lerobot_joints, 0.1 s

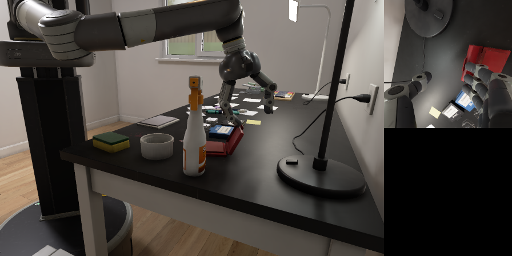R joints -18 107 109 73 -149 102 161, 504 615 111, 11 30 -95, -28 -90 -32, 76, tips 0 -51 176, 30 48 178, 0 48 178, -30 48 178. Torso joints 768. Camera 1090 234 262, -91 31 -29, 32 95 2
{"j1.pos": -17.6, "j2.pos": 106.7, "j3.pos": 108.8, "j4.pos": 73.2, "j5.pos": -148.7, "j6.pos": 101.5, "j7.pos": 161.2, "grip.pos": 50, "thumb_x.pos": 0.0, "thumb_y.pos": -50.7, "thumb_z.pos": 175.8, "index_x.pos": 30.3, "index_y.pos": 47.9, "index_z.pos": 178.4, "middle_x.pos": 0.0, "middle_y.pos": 48.3, "middle_z.pos": 177.8, "ring_x.pos": -30.3, "ring_y.pos": 47.6, "ring_z.pos": 178.1, "t1.pos": 768.2}

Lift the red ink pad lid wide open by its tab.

{"j1.pos": -18.3, "j2.pos": 108.6, "j3.pos": 110.0, "j4.pos": 72.3, "j5.pos": -149.8, "j6.pos": 97.2, "j7.pos": 163.5, "grip.pos": 50, "thumb_x.pos": 0.0, "thumb_y.pos": -50.7, "thumb_z.pos": 175.8, "index_x.pos": 30.3, "index_y.pos": 48.0, "index_z.pos": 178.4, "middle_x.pos": 0.0, "middle_y.pos": 48.4, "middle_z.pos": 177.7, "ring_x.pos": -30.3, "ring_y.pos": 47.7, "ring_z.pos": 178.1, "t1.pos": 768.2}
